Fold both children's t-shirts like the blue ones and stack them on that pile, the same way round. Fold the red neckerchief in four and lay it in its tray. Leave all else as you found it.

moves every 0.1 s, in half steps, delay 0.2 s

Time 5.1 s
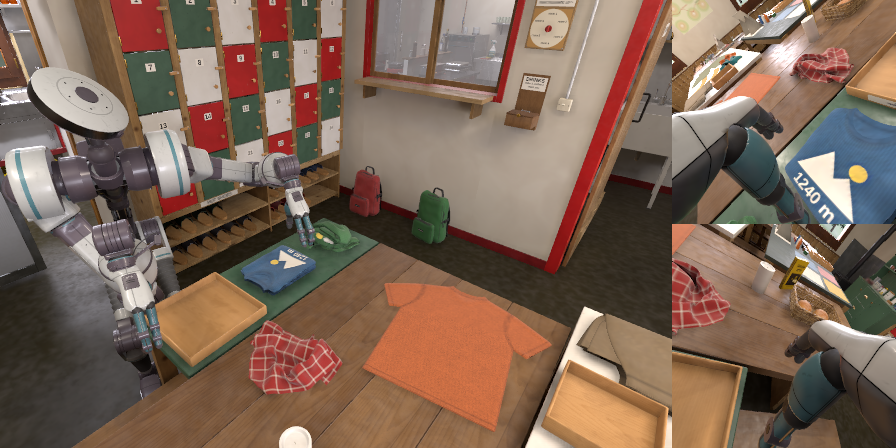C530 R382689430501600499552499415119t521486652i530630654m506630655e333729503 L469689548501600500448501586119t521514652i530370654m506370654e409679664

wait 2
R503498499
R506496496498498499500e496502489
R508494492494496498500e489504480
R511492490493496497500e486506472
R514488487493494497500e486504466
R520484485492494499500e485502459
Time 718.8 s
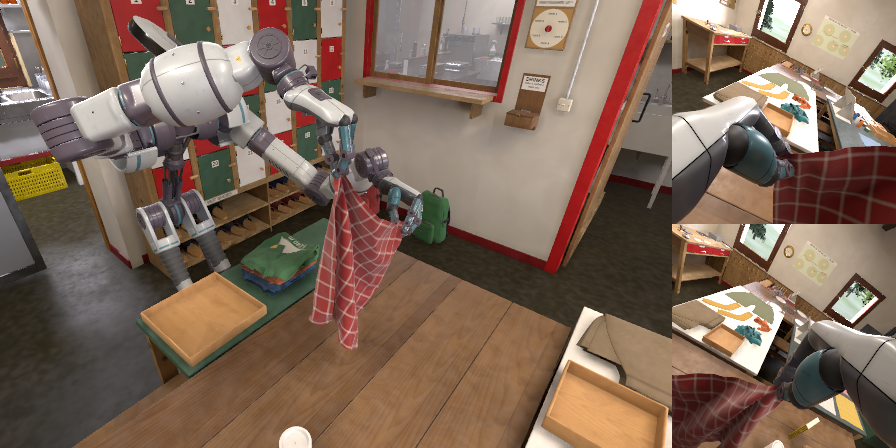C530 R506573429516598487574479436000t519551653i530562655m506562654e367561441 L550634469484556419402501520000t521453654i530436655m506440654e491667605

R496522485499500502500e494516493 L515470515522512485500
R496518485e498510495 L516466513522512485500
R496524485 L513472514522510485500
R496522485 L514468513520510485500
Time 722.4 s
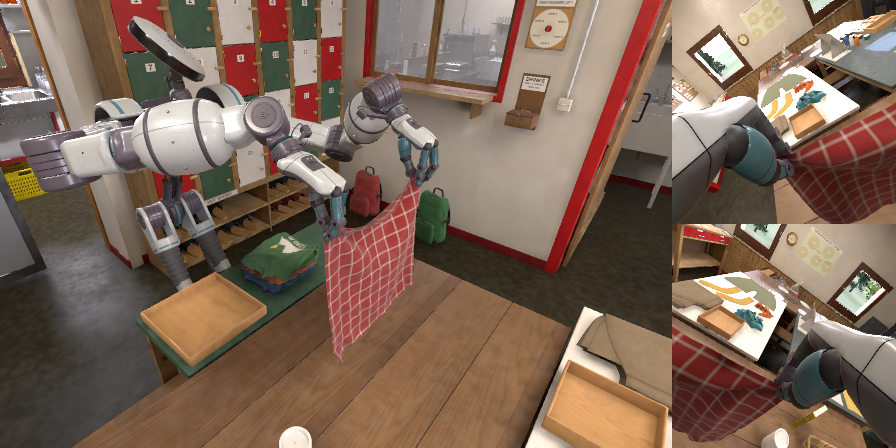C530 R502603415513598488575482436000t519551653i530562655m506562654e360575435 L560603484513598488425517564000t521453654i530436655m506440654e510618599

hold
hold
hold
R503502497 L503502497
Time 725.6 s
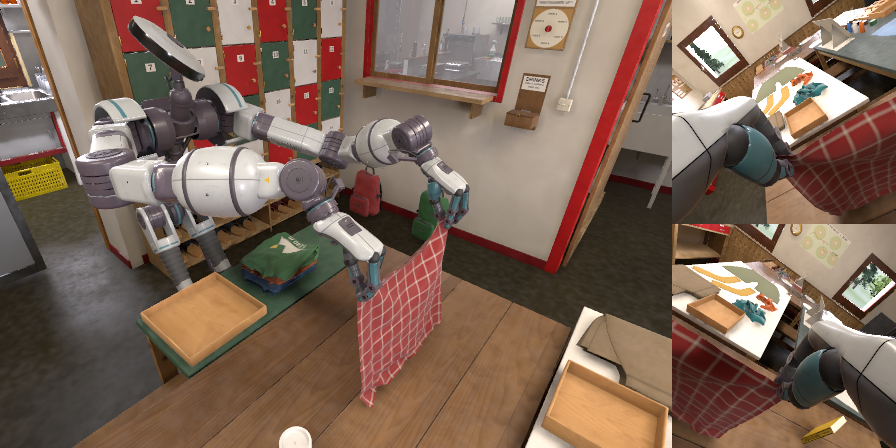C530 R519628399511599490575485436000t519551653i530562655m506562654e380588441 L579628469512599491425515564000t521453654i530436655m506440654e505621585

R462540532 L464542533501500503500
R462540532504500502500 L464540533501500503500
R462542532503500503500 L463540534503500503500
R462540532 L462540534
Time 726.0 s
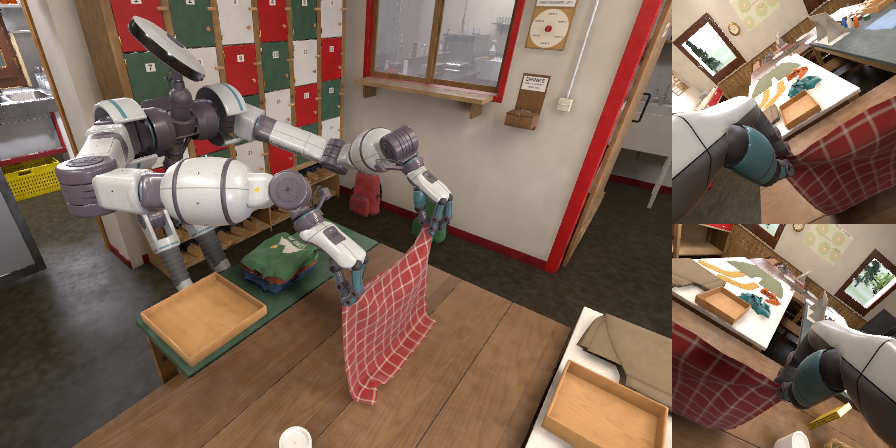C530 R512636404511599491575486435000t519551653i530562655m506562654e371591436 L572636475511599491425514565000t521453654i530436655m506440654e506630595

R462540534 L462540534e500530546
R462538534 L462538534501500503500e500526546
R462538534503500503500 L463538534502500505500
R462540534e469508491 L462540534
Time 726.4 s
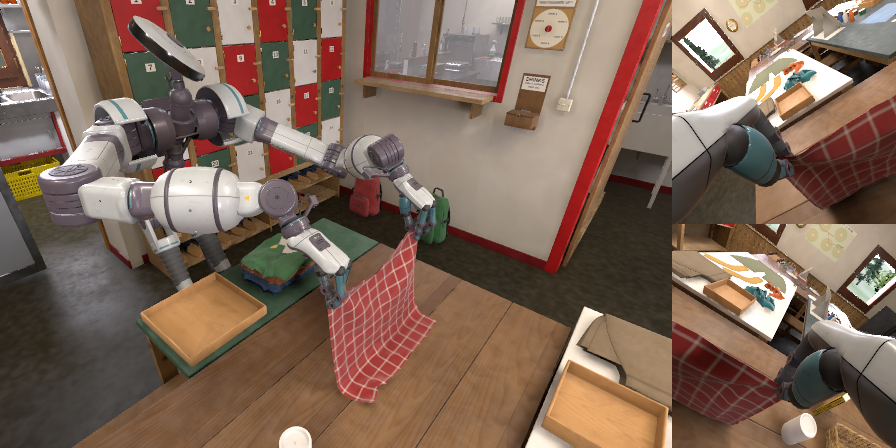C530 R503646412509599492575487435000t519551653i530562655m506562654e362594433 L563646483510599492425513565000t521453654i530436655m506440654e506638605

R462538534e469508491 L462540532
R462536534e465510491 L462538534
R461538535503500503500 L461536535503500503500
R460536533 L461536535
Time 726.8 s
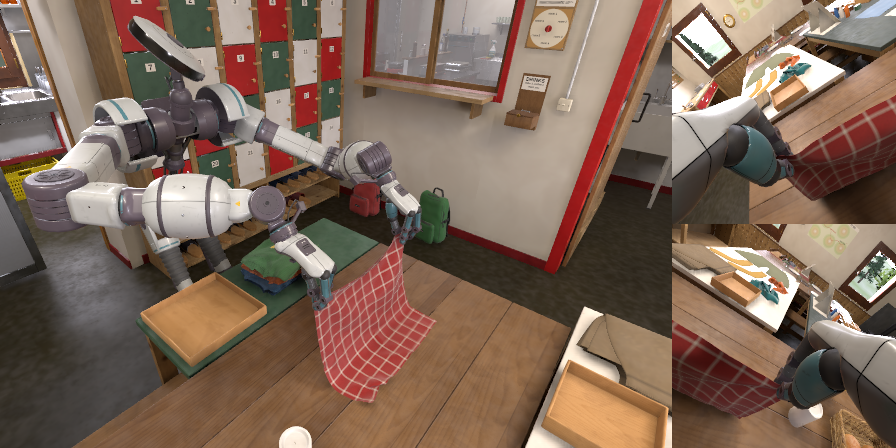C530 R494654419508599493575489435000t519551653i530562655m506562654e355597431 L555654490508599493425511565000t521453654i530436655m506440654e505645614

R462536534 L462538534
R460538533503500503500 L460538533503500503500
R461536535e474508495 L460536533
R459536535e469508495 L461536535
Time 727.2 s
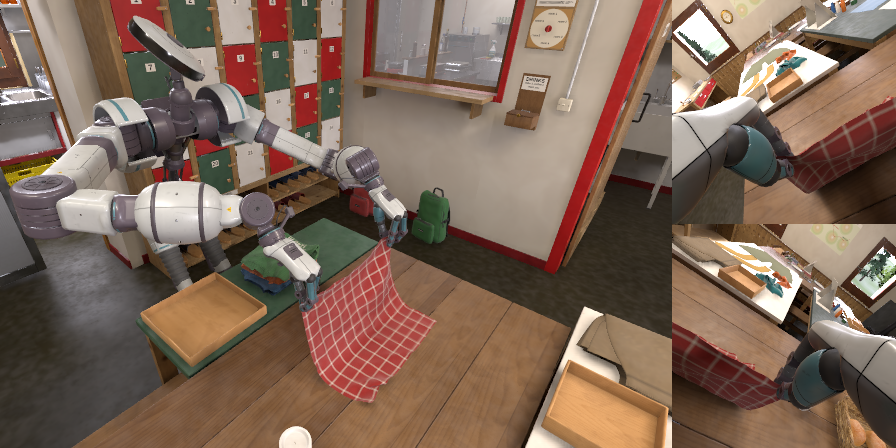C530 R486662427507600494575490435000t519551653i530562655m506562654e348600430 L546662497507600494424510565000t521453654i530436655m506440654e504650623

R459536535e471512496 L461536535
R461534535e473514497 L461534535501500503500
R461536535503500503500e473516497 L459538535503500503500
R462534534e475514498 L461536535
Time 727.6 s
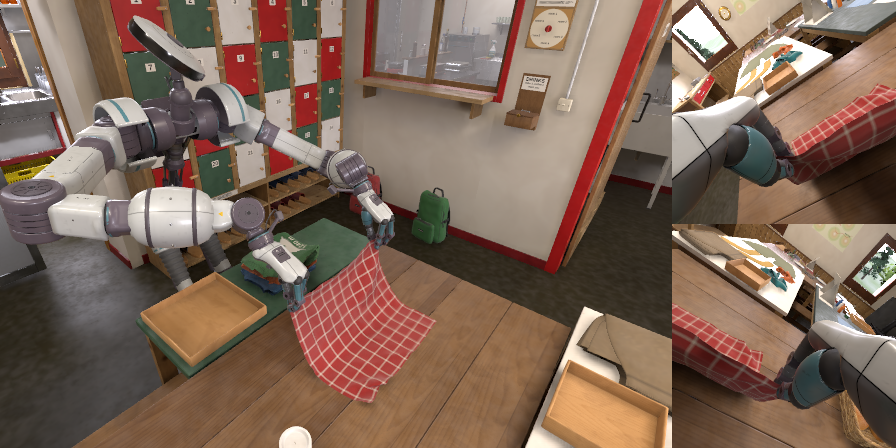C530 R477670434506600494576491435000t519551653i530562655m506562654e342603429 L538669505506600494424509565000t521453654i530436655m506440654e501655632

R460536533e475512498 L459536535
R459536535e475514498 L459536535
R459534535e477514499 L459534535501500503500e490508539
R462530532501500503500 L464530533e491504535
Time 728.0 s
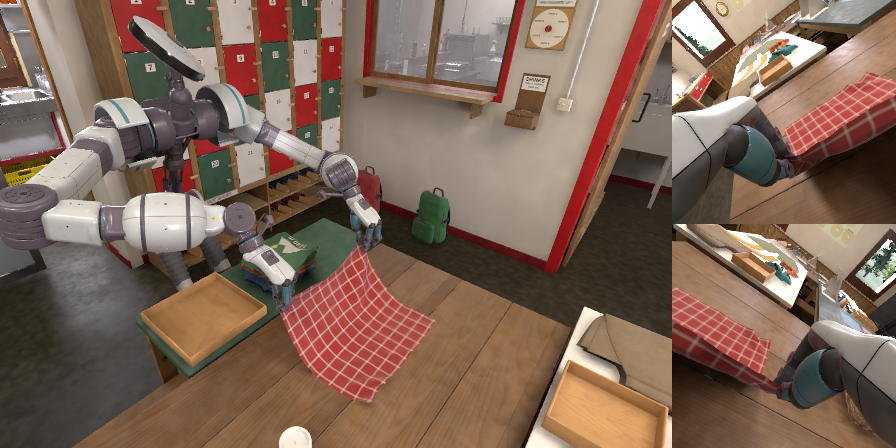C530 R469677441505600495576493435000t519551653i530562655m506562654e336606428 L529677512506600495424507565000t521453654i530436655m506440654e499658641

R468526528 L470526529502500501500e491504531
R478522521 L479520519
R487512510502500501500 L486512512
R494506504
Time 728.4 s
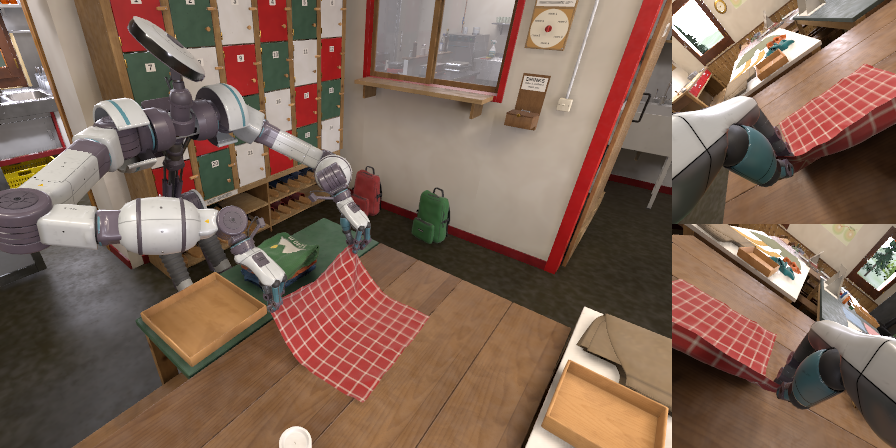C530 R461683448505600496576494435000t519551653i530562655m506562654e331609428 L522683519505600496424506565000t521453654i530436655m506440654e496660649

hold
hold
hold
hold
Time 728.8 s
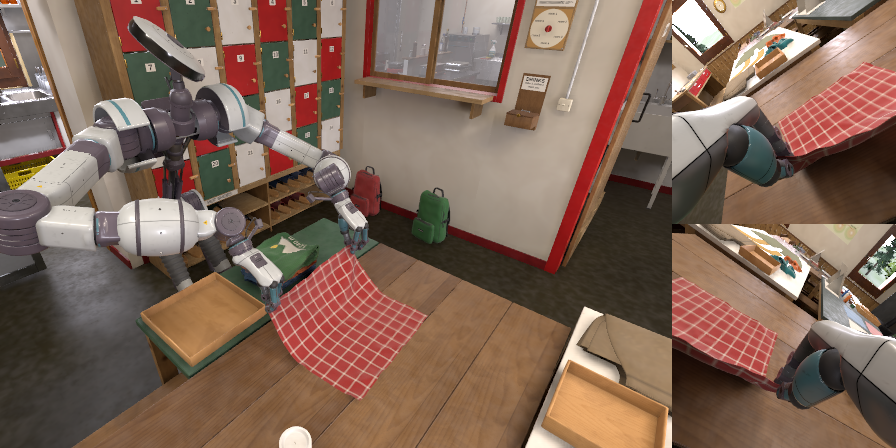C530 R460685449504600496576494435000t519551653i530563655m506562654e330609428 L521684519505600496424506565000t521452654i530436655m506440654e496661651

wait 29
R505500498 L503500497
R509500493 L509500493502500501500
R519500486 L518500488501500503500
R527500479501500503500 L525500482
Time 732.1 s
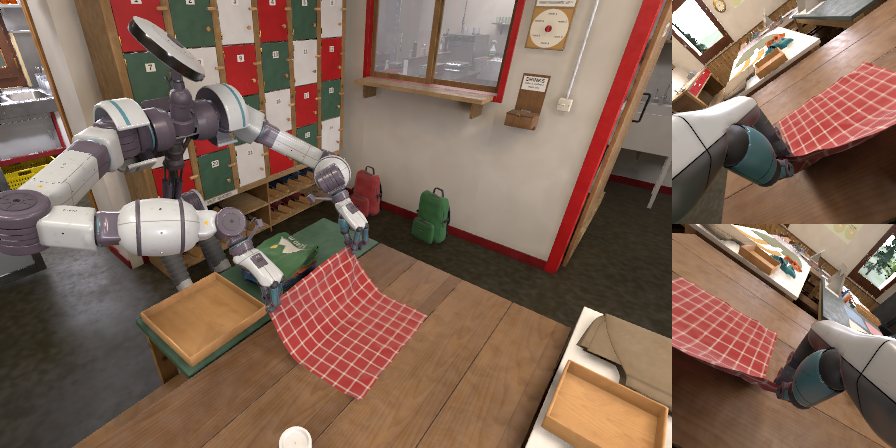C530 R461684449504600496576494435000t519551653i530563655m506562654e330609428 L521684519505600496424506565000t521452654i530436655m506440654e496661651

R534498476 L534500477502498501500
R540498474502498501500e530494502 L537500475502498501500
R539500471e532490503 L537500475
R538498473500498500500e527498503 L536500476500498500500
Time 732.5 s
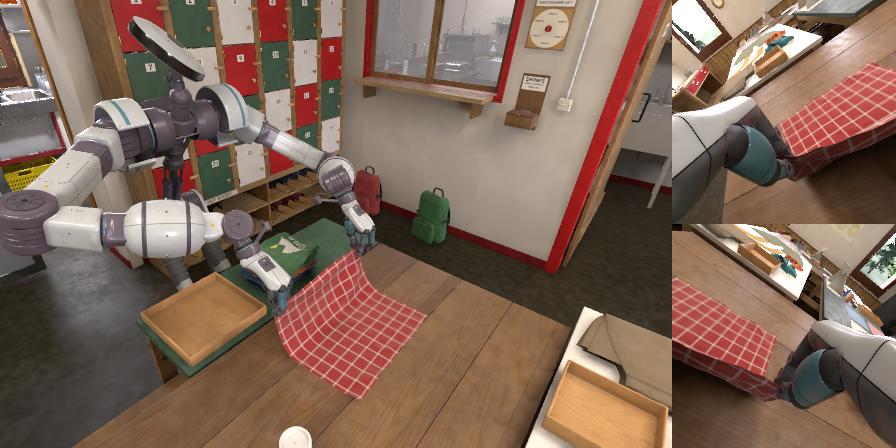C530 R467684444503600497576496435000t519551653i530563655m506562654e335610428 L527684515503600498424504564000t521452654i530436655m506440654e497661646

R537500475e529500504 L534500477501498503500
R535502474502498501500 L532502477
R535504474 L534506477
R534510476501500503500 L532512477502498501500
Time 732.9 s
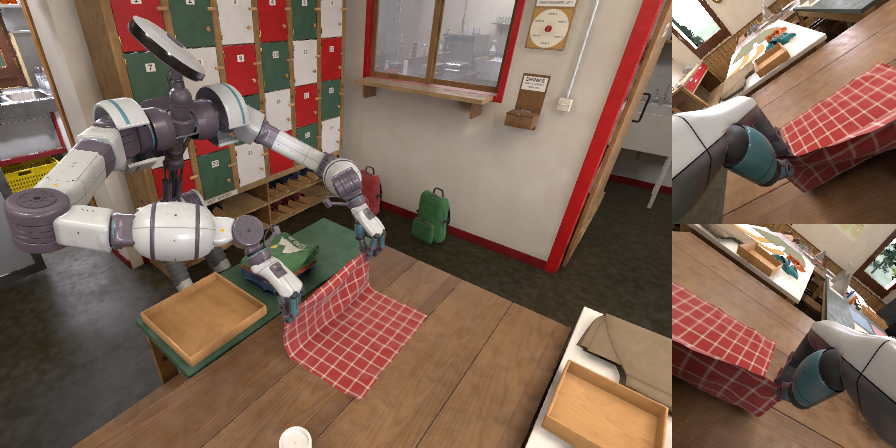C530 R475684438502600498577497436000t519551653i530563655m506562654e341609429 L534684510501600499423502564000t521452654i530436655m506440654e498660640

R534518476501500503500 L531518479
R534520476502498501500 L531522479
R532526477502498501500 L531528479502500501500
R532528477e534508508 L529530478501498503500
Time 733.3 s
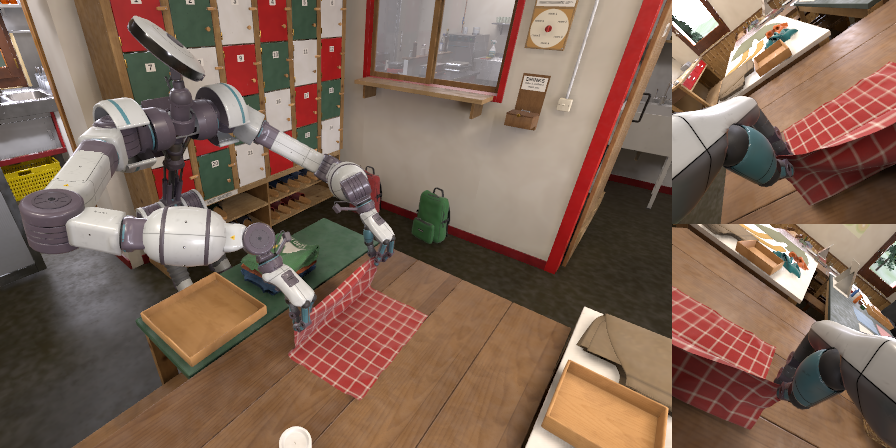C530 R482687433500600499577499437000t519551653i530563655m506562654e348610430 L541687506500600500422500563000t521452654i530436655m506440654e499660633

R532532477501500503500 L528532480501498503500
R534532477 L528534481
R533532479502498501500 L529530482500500500500
R532530477 L528528480502498501500e502498475
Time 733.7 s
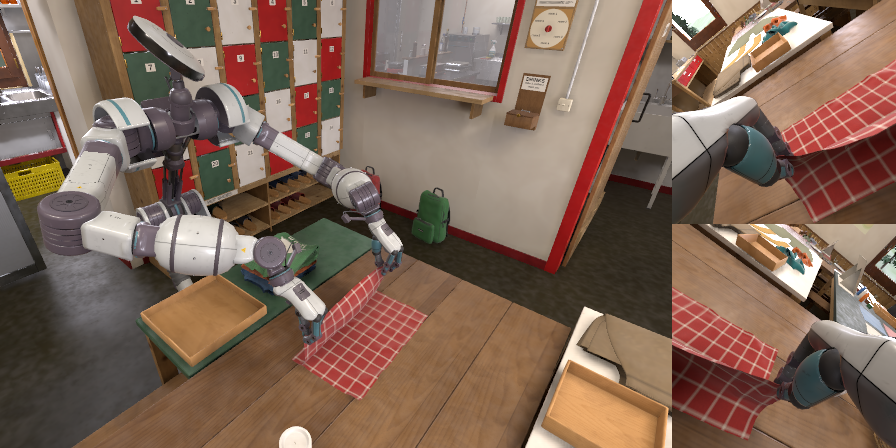C530 R488692429499600501578501437000t519551653i530563655m506562654e355612432 L546693502498600501422498562000t521452654i530436655m506440654e498661627

R530528476500498500500 L527526479502498501500e501496472
R529530478501500503500 L528528481502498501500
R530530480501500503500 L526530481
R530532480 L527532483501500503500
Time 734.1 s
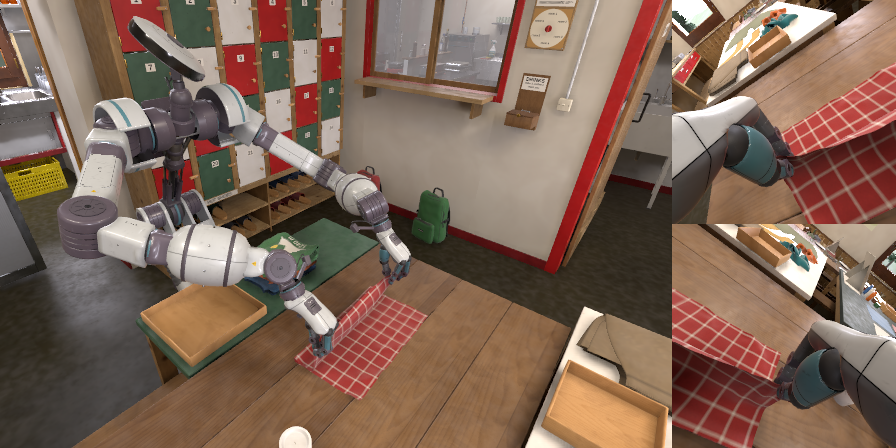C530 R495699424498600502579503438000t519551653i530563655m506562654e362616434 L553699498497600502421496561000t521452654i530436655m506440654e498661621

R529530478502498501500e537512516 L527530483
R529530478501498503500 L526528481502498501500
R528530480 L525530482502498501500
R528532481501500503500 L526532481
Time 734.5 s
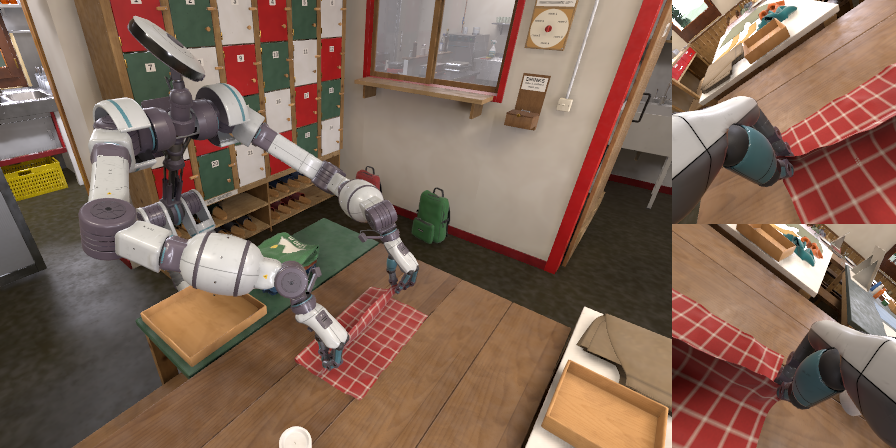C530 R502706419496600504579506439000t519552653i530563655m506562654e371619438 L559706493495600504421494561000t521452654i530436655m506440654e497661615

R529532478 L527530483502498501500
R531530479502498501500 L526528481501498503500
R528530480501498503500 L528528481
R529530478501500503500 L528530481502500501500
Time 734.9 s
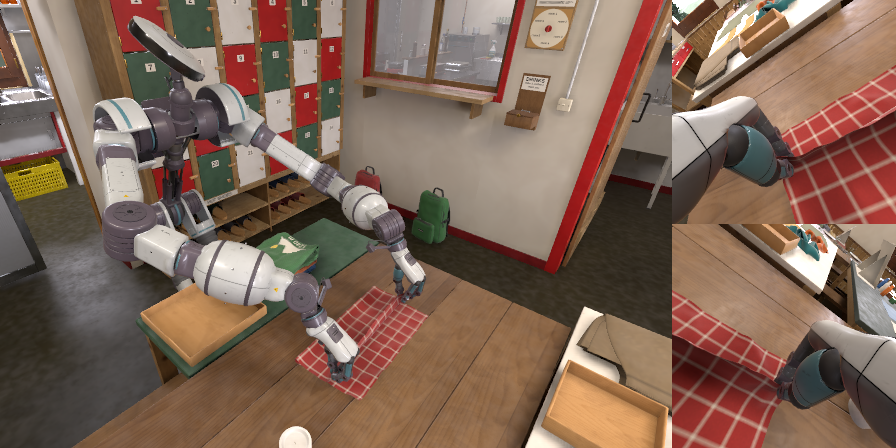C530 R508712415494600505579508440000t519552653i530563655m506562654e379623443 L564713489493600505420492560000t521452654i530436655m506440654e496661607

R528526480501500503500 L525526482502500501500
R524522484 L522520485502498501500
R516516487 L515516491502498501500
R510508491 L508508492
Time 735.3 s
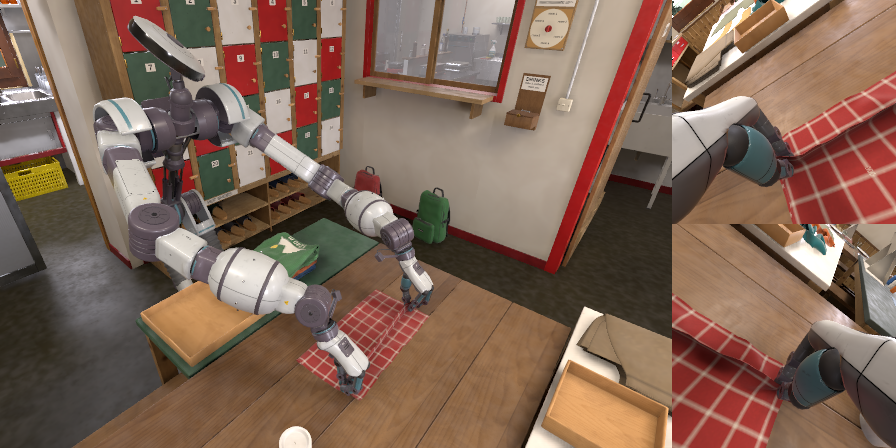C530 R514718410491599507580511441000t519552653i530563655m506562654e390628450 L570719486491599506420489560000t521452654i530436655m506440654e495659598

L503502497
R502502501
L500500500
hold
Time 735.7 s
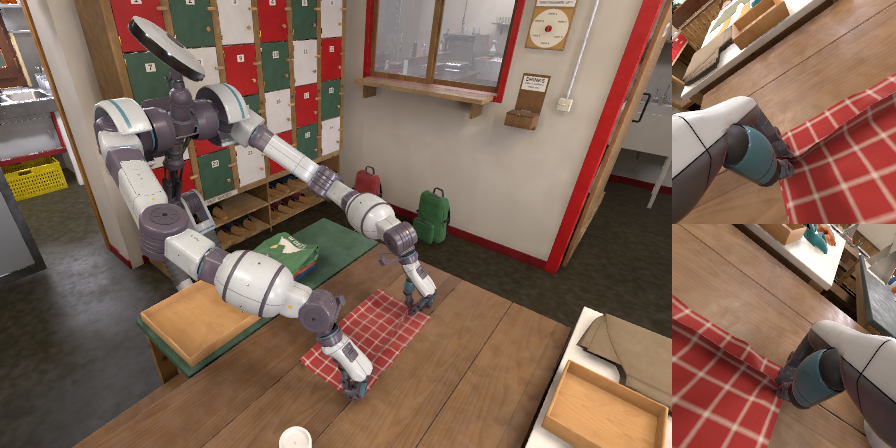C530 R516720409492599506580510440000t519552653i530563655m506562654e394631454 L571721485491599507420489559000t521452654i530436655m506440654e494658593

hold
hold
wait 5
R501500498 L503498497
R503500497 L508498492
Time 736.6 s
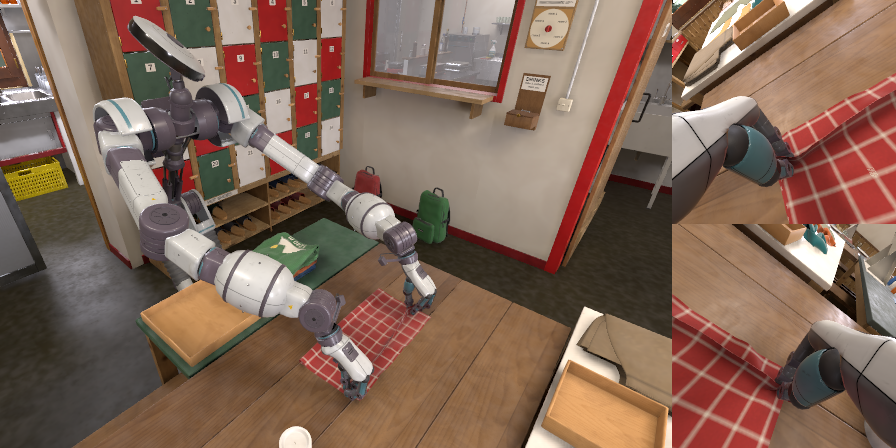C530 R516720409492599506580510440000t519552653i530563655m506562654e394631454 L571721485491599507420489559000t521452654i530436655m506440654e494658594

R504500495 L508498491
R504500495 L508500492
hold
R502500501 L503500499
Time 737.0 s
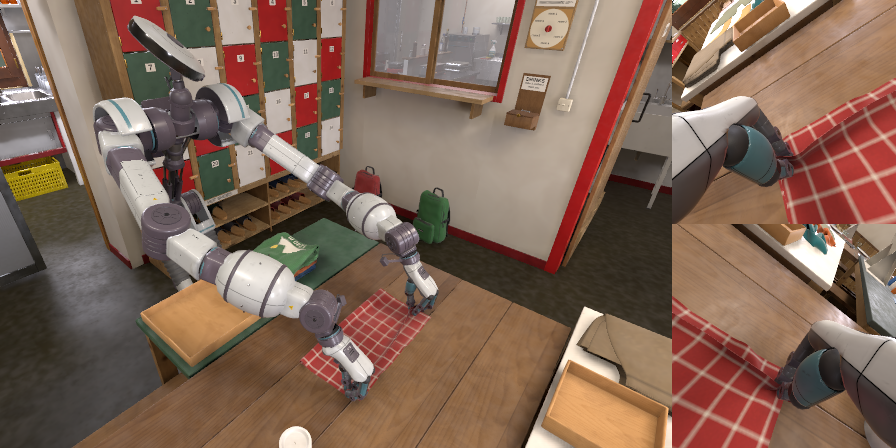C530 R517720408492599506580510440000t519552653i530563655m506562654e395631455 L573720483491599507420489559000t521452654i530436655m506440654e494657591

hold
hold
hold
R503500499t504514495i500490496m500497498 L503500499t501484494i499511495m501503498
R503500497t503502498i500504500m500506499 L503500497t501495497i499500499m500493500
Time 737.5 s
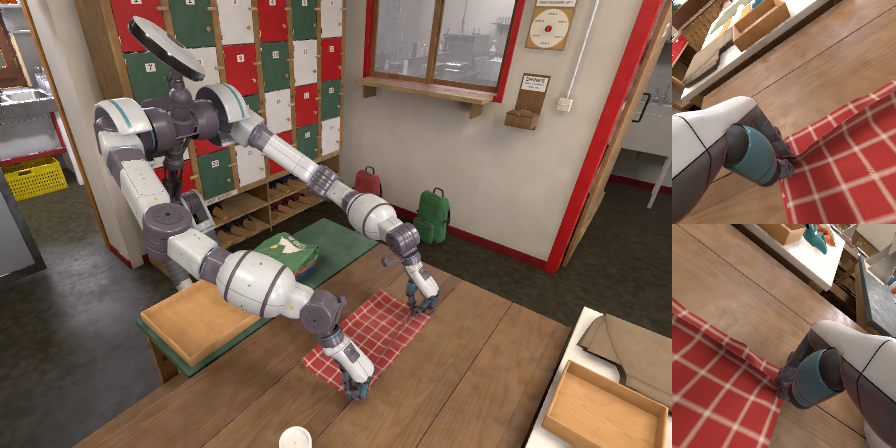C530 R517720408492599506580510440000t519552653i530563655m506562654e396631455 L573720483491599507420489559000t521452654i530436655m506440654e494656590

R506500496t503487500i500514500m500514500 L507498494t500509499i499490499m500483500
R508500492502500501500t502481501i499513499m500514500 L508498492t500515500i500482500m500478501
R510498491t502479501i500518499m500517501 L510496491t500517500i500481499m500484500
R510498491t500489501i500511500m500510501 L510498491t500510500i500489500m500491500
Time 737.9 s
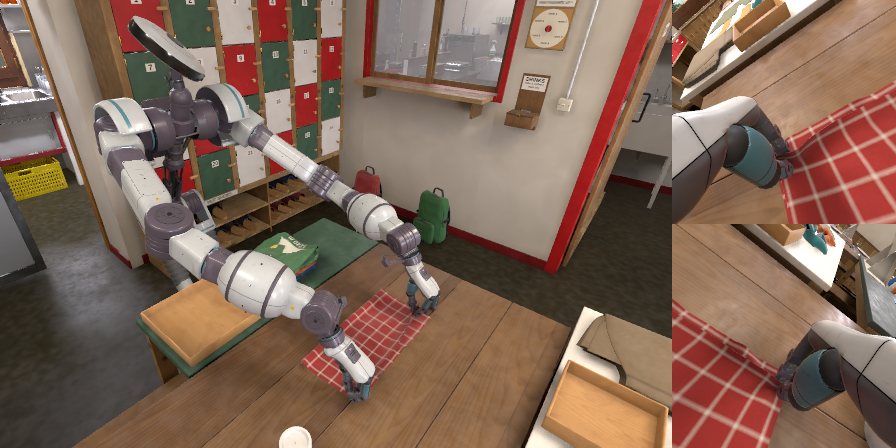C530 R518720408492599506580510440000t519552652i530566655m506566654e397631456 L574720483491599507420489559000t521452653i530434655m506437654e494655589

R512498492t500497500i500506500 L510498491t500503500m500497500
R511496490m500501500 L510496491
R510490491 L510488491
R508480492 L508480491
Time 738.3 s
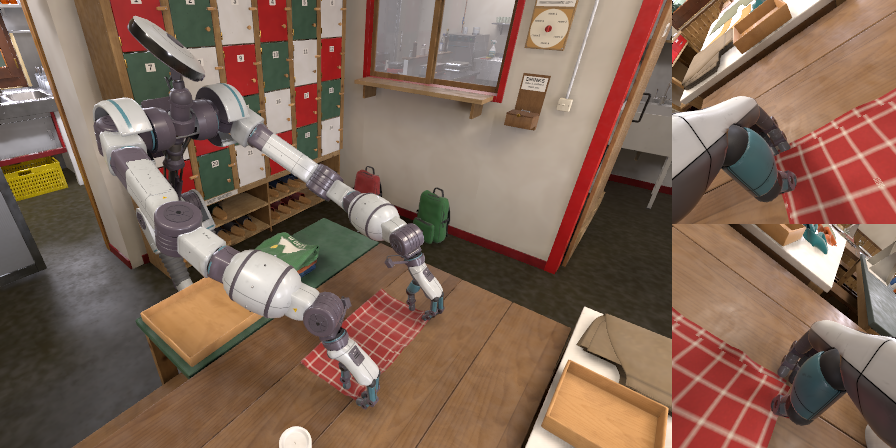C530 R520720406491599507580511441031t521532653i530584654m506583655e402632460 L576720481491599507420489559030t521468653i530416654m506418654e493653585

R507464494 L504466495
R503456497 L503456499
R501468498e492476483 L502466501
R500488500e497486492 Le507490503
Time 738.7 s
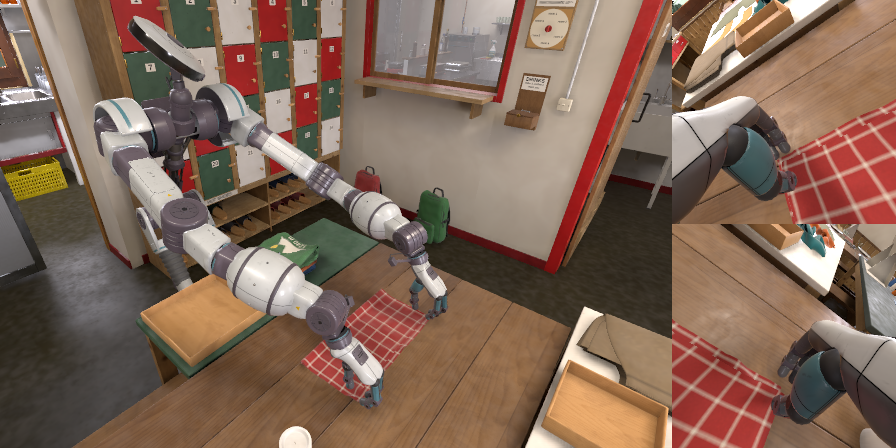C530 R522716404491599507580511441030t521533653i530583654m506583655e404630462 L578716479491599507420489559030t521467653i530417655m506417654e494651583

hold
hold
hold
hold
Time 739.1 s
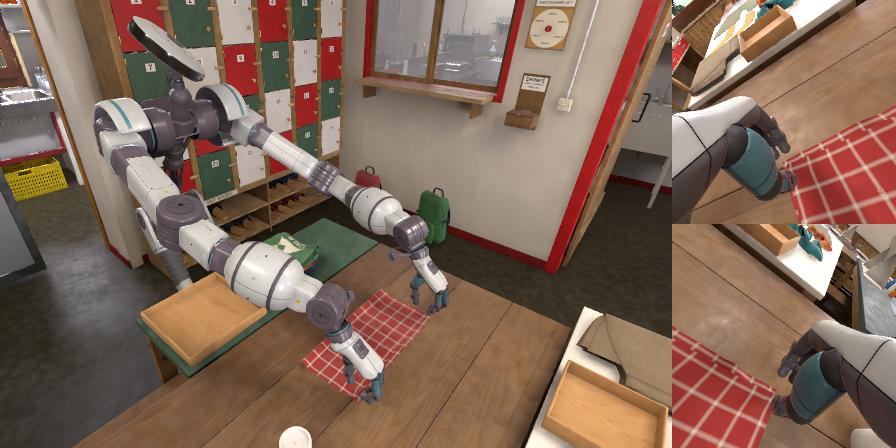C530 R522712404491599507580511440030t521533653i530583654m506583655e403627460 L578711479491599507420489559030t521467653i530417655m506417654e495649584

R498494506500496500500 L500496500500504500500
R494492508498492499500 L498494499498508499500
R489486515499488497500 L494486498498516499500
R485482524499482497500 L490482498496522498500
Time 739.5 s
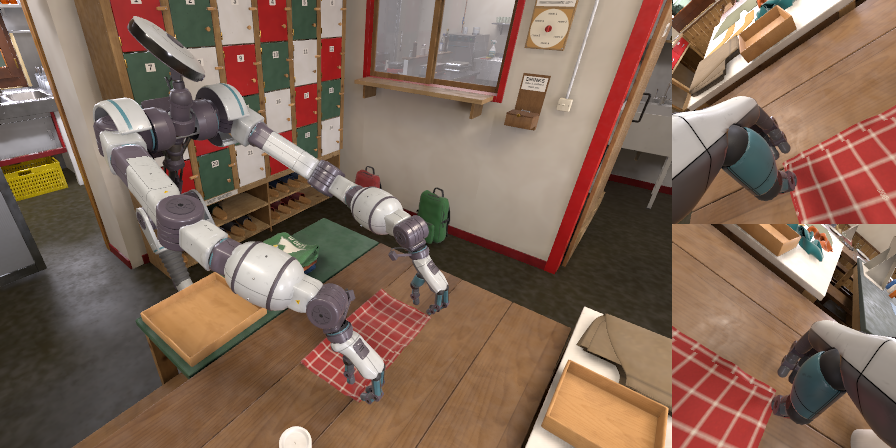C530 R522711405491599507580511441030t521533653i530583654m506583655e403627459 L578711479491599507421489560030t521467653i530417655m506417654e495649584

R480474531499476497500 L491474496496528498500
R478472536502474496500 L488474497496532500500
R478470536502472496500 L489468495494532499500
R478472536502472496500 L489470495494532499500
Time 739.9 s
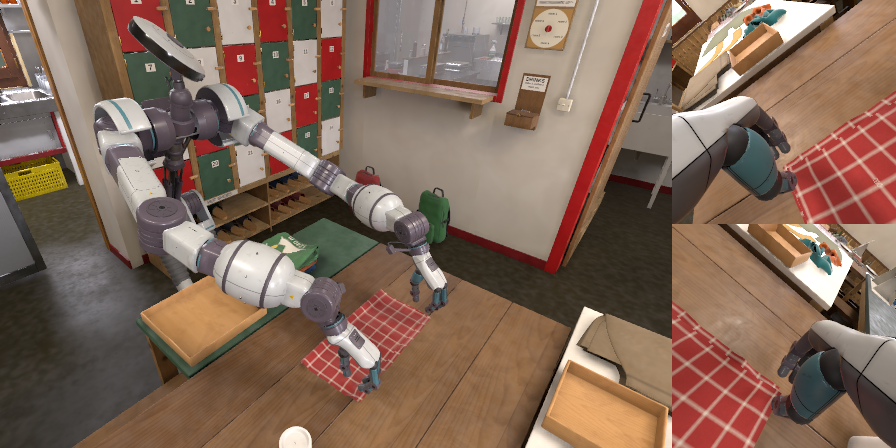C530 R520708408492600504586509450030t521533653i530583654m506583655e393625451 L577708478493600506428491569030t521467653i530417655m506417654e497649587

R477472538502472496500 L489472495496534498500
R477472538502472496500e455488474 L489472495496534498500
R477470538502470496500 L488472497496532500500
R478470536502470496500 L488472497496532500500
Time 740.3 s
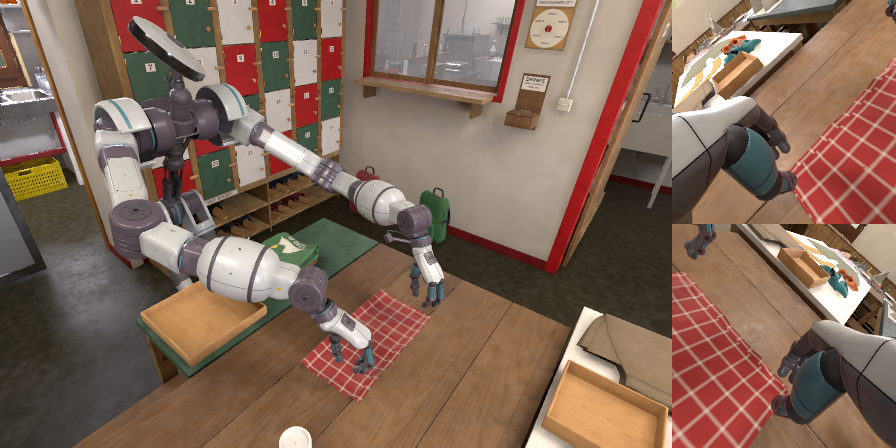C530 R515702417495600502595506470030t521533653i530583654m506583655e382623444 L574702477496600505450494586030t521467653i530417655m506417654e498648589

R478472536502472496500 L488472497496534500500
R478472536502472496500 L489472495496532500500
R479476534501474498500 L491476496496530498500
R484478528501478498500 L491478496496526498500
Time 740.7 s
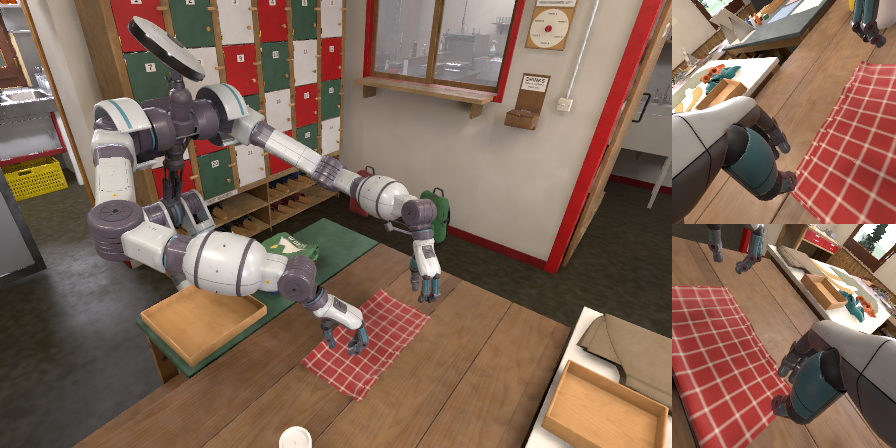C530 R510695425498600500599502490030t521533653i530583654m506583655e374621440 L572695476499600502472497596030t521467653i530417655m506417654e499646589

R489486521501484498500 L494484498498518499500
R493492512501490498500 L497490501499510502500
R496496505
R499498502 L500500500
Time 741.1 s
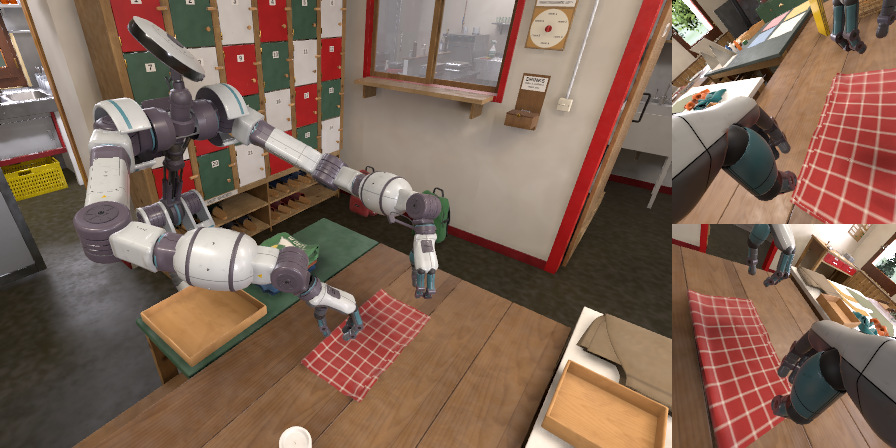C530 R507691430499600499600501505030t521533653i530583654m506583655e369621437 L570691475500600500489500599030t521467653i530417655m506417654e499643588

L500500500500500500500
L500500500
hold
R500498500 L500498500
R500496500e502496496 Le507504505
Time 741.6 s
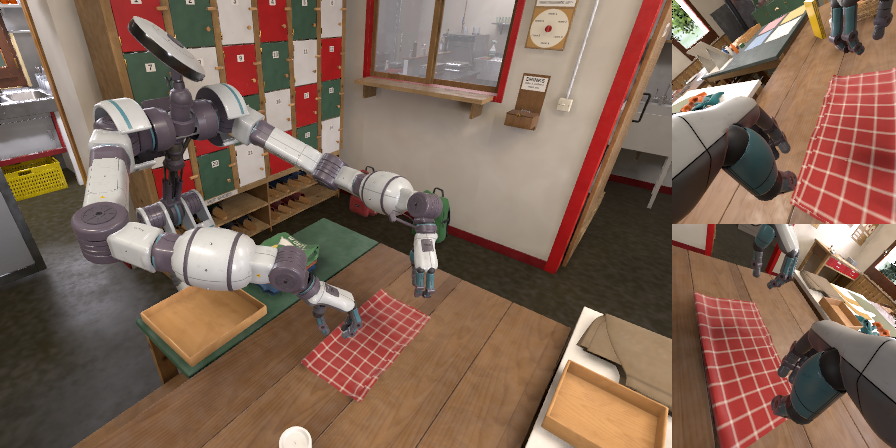C530 R506690431500600500600500508030t521533653i530583654m506583655e368621437 L570690476499600500492500600030t521467653i530417655m506417654e499643587

Re499502491 L501496498e510512507
Re498512490 Le512522507
Re498516490 Le512524507
Re498518490 Le512526507
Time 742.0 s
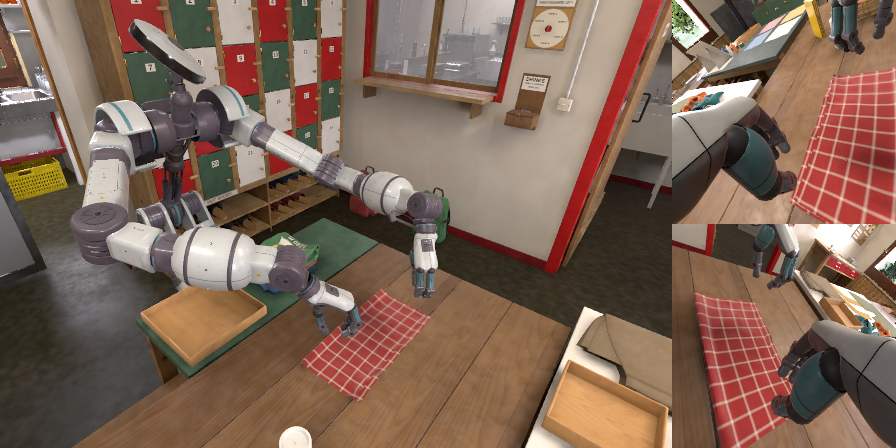C530 R506690432500600500600500508030t521533653i530583654m506583655e368621436 L570690476500600500492500600030t521467653i530417655m506417654e500644588

R501496498e498522488 Le515530506
Re498524488 Le515532506
Re498524488 Le513532506
Re499524491 Le512530503
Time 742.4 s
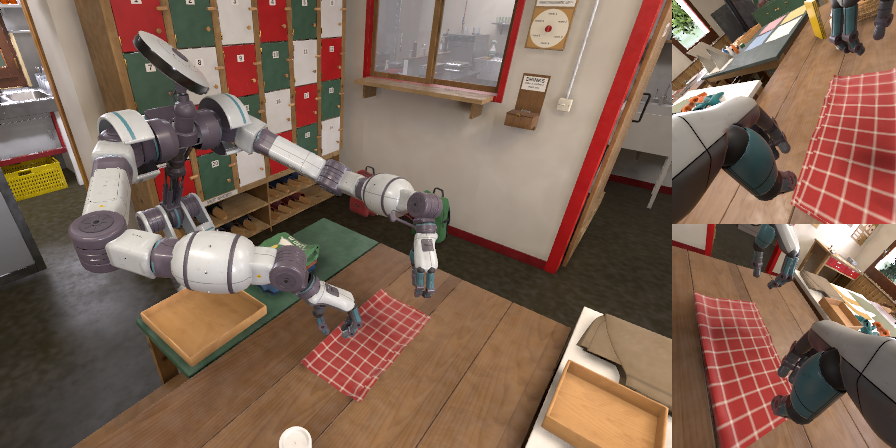C530 R506690431500600500600500508030t521533653i530583654m506583655e367625434 L570690475500600500492500600030t521467653i530417655m506417654e503650589

Re499524491 L500500500e513530501
R500500500e499524491 Le513530501
Re499524493 Le511528500
Re501522494 Le509524499
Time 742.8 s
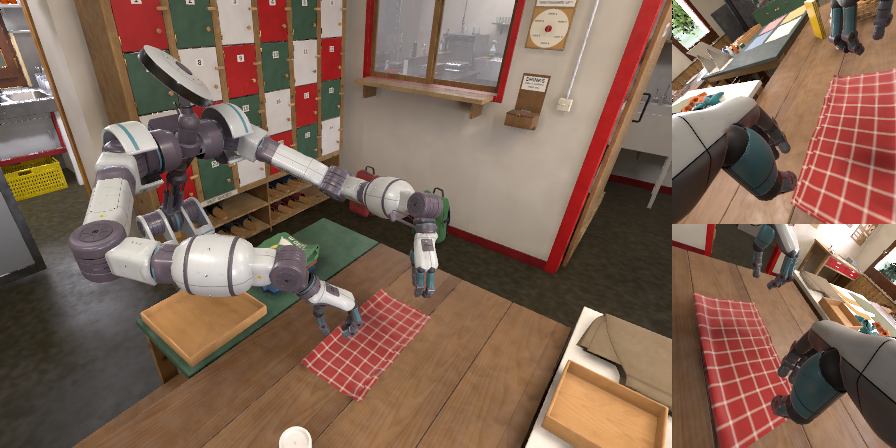C530 R506690431500600500600500508030t521533653i530583654m506583655e367631432 L570690475500600500492500600030t521467653i530417655m506417654e506657590

Re501520494 L502500501e509522499
R500502500e502518496 L499502502e507520499
Re502514496 L499504502e504516500
R502500501e501510498 Le504510500
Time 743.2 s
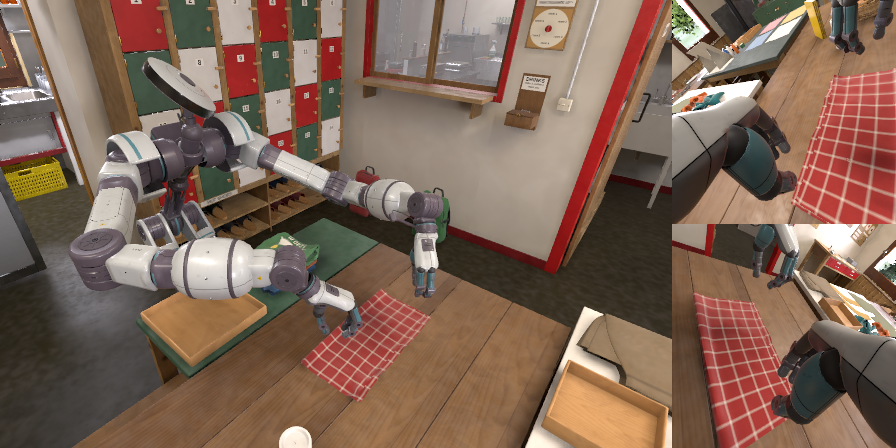C530 R506690431500600500600500508030t521533653i530583654m506583655e366635430 L570690476500600500492500600030t521467653i530417655m506417654e508662590

R499504502
hold
hold
hold
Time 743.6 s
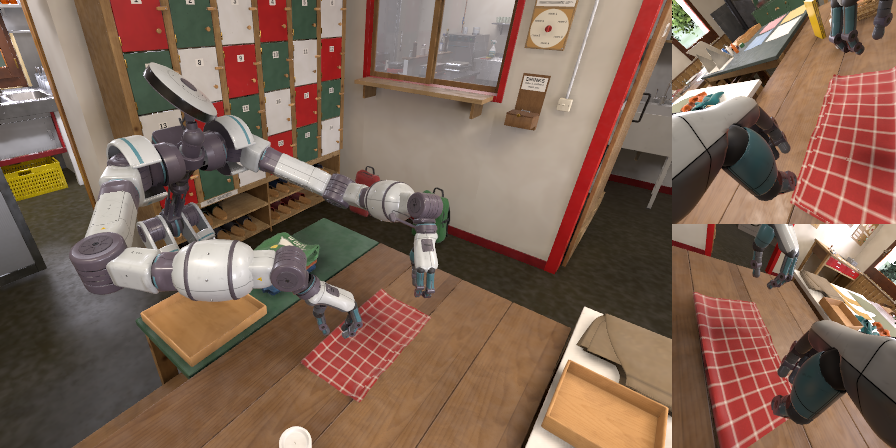C530 R506690432500600500600500508030t521533653i530583654m506583655e366638430 L570690476499600500492500600030t521467653i530417655m506417654e509665590

hold
R504502502 L501502503 B500500499
R506502507500498500500 L505502509 B500501497
R510502511 L506502516500498500500 B500502495
R513500514500496500500 L510500522500496500500 B501503492
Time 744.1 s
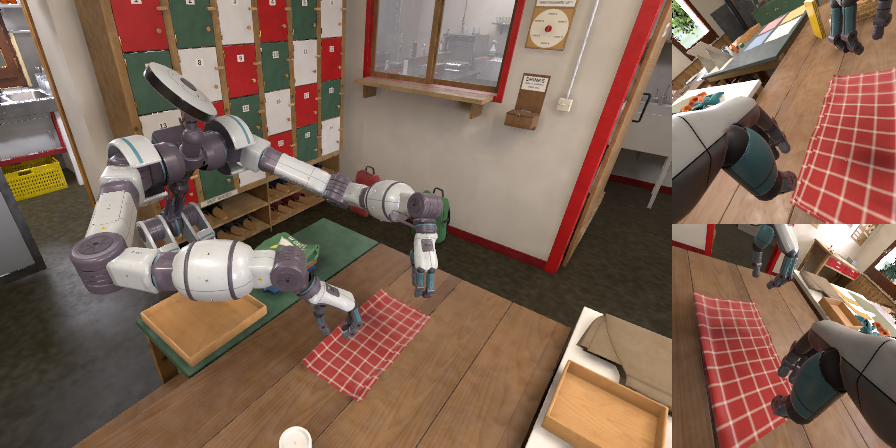C530 R506690431500600500600500508030t521533653i530583654m506583655e367638430 L570690476499600500492500600030t521467653i530417655m506417654e509665590

R518500519 L512500527500496500500 B501504490
R522500520500496500500 L514500532500494500500 B501505488
R526502526500494500500 L516502539500494500500 B501505486
R529500530500492500500 L518502545500494500500 B501505484
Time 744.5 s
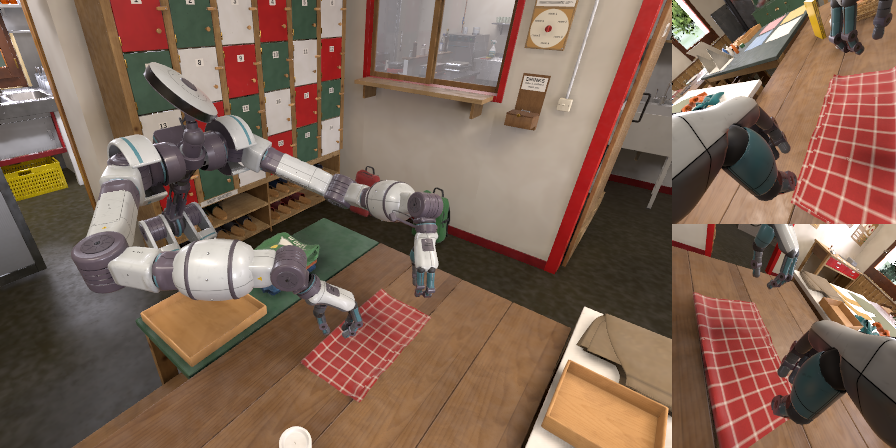C530 R506690432500600500600500508030t521533653i530583654m506583655e367638431 L570690476500600500492500600030t521467653i530417655m506417654e510666591

R530502531500492500500 L521502548500492500500 B501506482
R535502535500492500500e536498511 L522500551500492500500 B502507481
R538500538500492500500e538496512 L526500557502492501500 B502508480
R541500542500492500500e542498514 L526502561502492501500 B502508478
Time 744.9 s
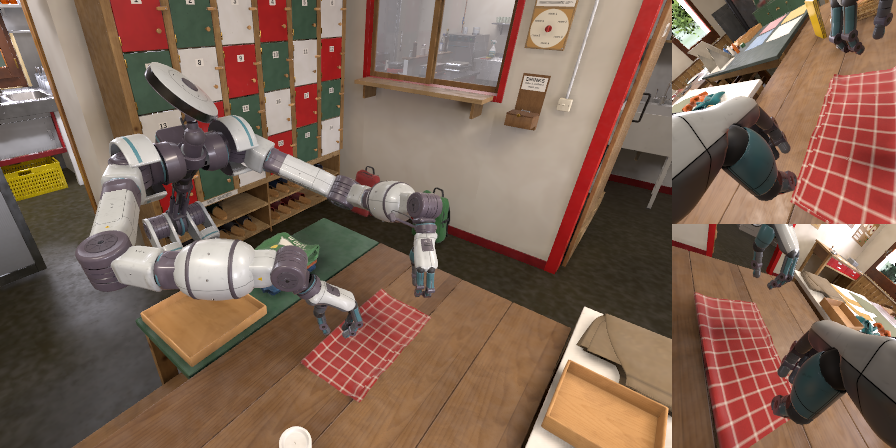C530 R506690432500600500600500509030t521533653i530583654m506583655e367639434 L570690476500600499492501600030t521467653i530417655m506417654e513668593

R541498542500492500500e539500515 L525500563500490500500 B501508477
R540498543500490500500e541502516 L524500565500490500500 B502508476
R540500543500490500500e543504516 L526500566500490500500 B502509476
R542500544500490500500e543504516 L529500565500490500500 B502509476
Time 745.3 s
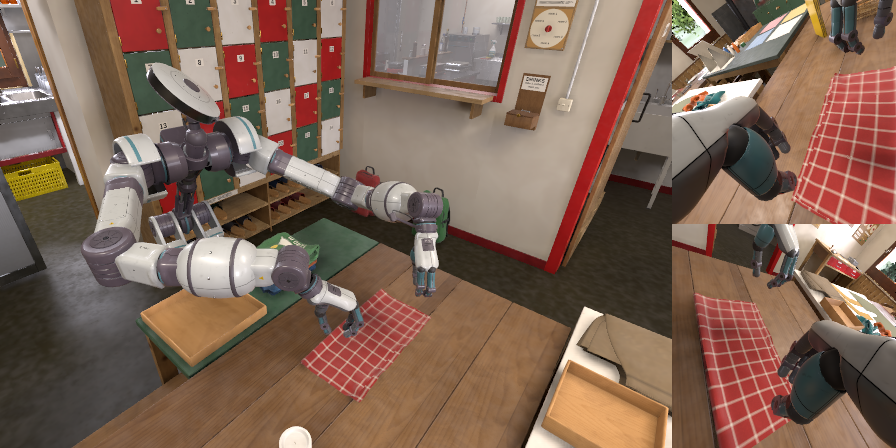C530 R507690432499600500600501508030t521533653i530583654m506583655e368639437 L570690477500600500491500600030t521467653i530417655m506417654e518670596

R546502546500490500500e545502517 L528504566501490503500 B502509476
R544502545500490500500e539500517 L525502568501492503500 B502509476
R540500543500490500500e541500516 L526500566500490500500 B502509476
R538500543500490500500e539502515 L525500563500490500500 B502508476
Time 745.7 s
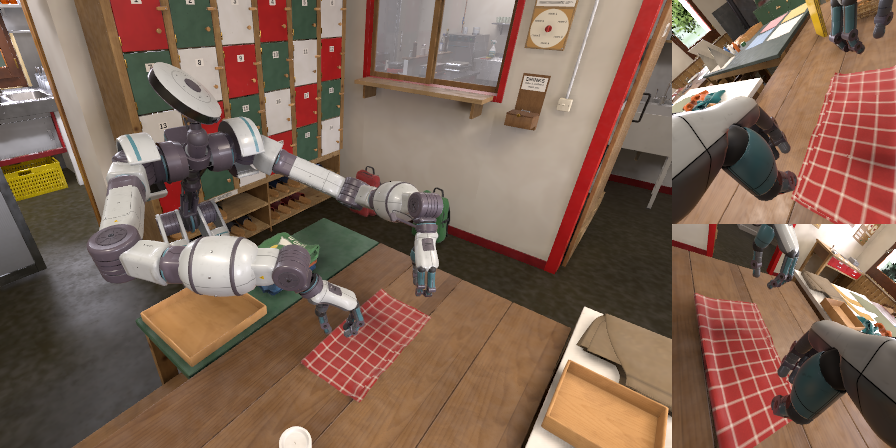C530 R507690432499600500600501509030t521533653i530583654m506583655e369639442 L571691477500600500491500600030t521467653i530417655m506417654e523671598

R539500541500490500500e537502516 L524500560500492500500 B501508477
R538500538501492498500e538502514 L524500556502492501500 B501508478
R536500537501492498500 L524500556502492501500 B502507480
R533500534500492500500 L521500553500492500500 B502507481
